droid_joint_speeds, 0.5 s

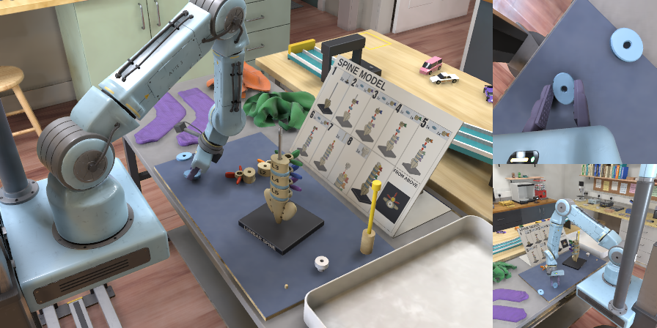R joints -12 57 13 117 25 33 15, 384 220 35, -42 31 -85, 59 81 0, 33. Torso joints 573. Base. Camera -48 -874 871, 39 72 -58, 87 -49 -2

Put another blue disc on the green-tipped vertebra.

[-0.11, -0.37, -0.18, -0.07, -0.97, 0.76, -0.43, 0.99, 0.000, 0.000, 0.000, 0.000]
